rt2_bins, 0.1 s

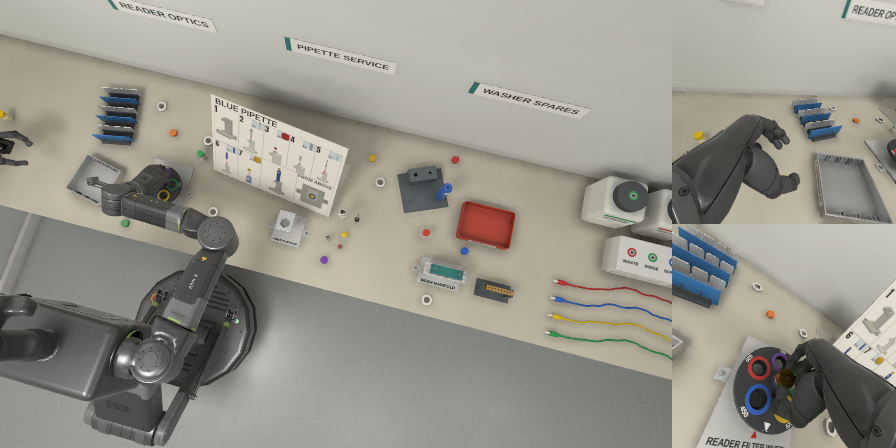R 484 52 65, -1 1 -100, 98 -18 -1, 10, tips 17 30 106, 18 65 107, 7 45 63, -10 41 57, -22 42 51. L 458 442 142, 14 -66 -74, -98 -20 0, 46, tips 15 -16 124, 23 -77 125, 6 -77 125, -10 -40 66, -21 -39 59. Base. Camera 274 -586 1357, 18 4 -98, 26 -97 0

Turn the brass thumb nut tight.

0 128 128 128 127 128 127 254 128 128 128 128 128 128 128 128 128 128 129 127 128 128 128 128 128 128 128 128 128 134 128 128 128 128 128 128 128 128 128 128 128 128 128 128 128 128 128 128
